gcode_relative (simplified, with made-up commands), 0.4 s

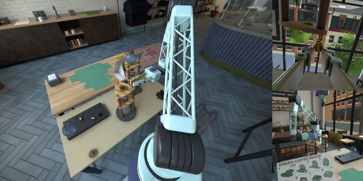R 488 -158 1135, -5 99 12, -100 -5 0, 22. Base. Camera 43 162 1661, 53 -40 -75, -60 -80 0

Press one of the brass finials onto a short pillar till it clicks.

G91 G1 X0.2 Y-0.1 Z-7.8 A0.0 B0.0 C0.0 S0.0
